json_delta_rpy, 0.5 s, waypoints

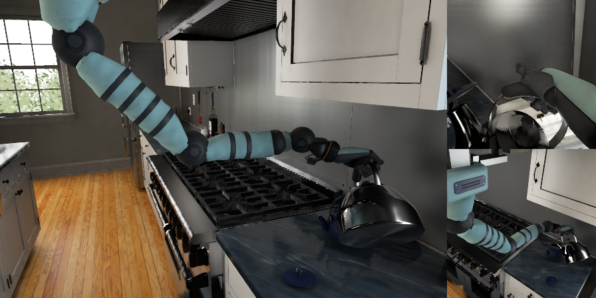R 731 -219 211, 28 -58 -77, 92 -8 39, 0, tips 64 96 78, 21 40 72, 5 36 61, -11 37 61, -28 43 68. Base. Camera 43 -845 516, 34 91 -23, 93 -36 -2

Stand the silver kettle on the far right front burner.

{"arm": {"position": {"x": 0.5, "y": -0.3, "z": 4.1}, "rotation": {"roll": -1.1, "pitch": 1.1, "yaw": 0.0}, "thumb": {"thumb_x": -0.4, "thumb_y": -0.2, "thumb_z": 2.0}, "index": {"index_x": 0.0, "index_y": 0.4, "index_z": -2.3}, "middle": {"middle_x": 0.0, "middle_y": 3.1, "middle_z": -4.8}, "ring": {"ring_x": -0.1, "ring_y": 2.3, "ring_z": -4.0}, "little": {"little_x": -0.3, "little_y": 1.2, "little_z": -2.0}}, "base": {"forward": 0.0, "left": 0.1, "turn_left": 0.0}}
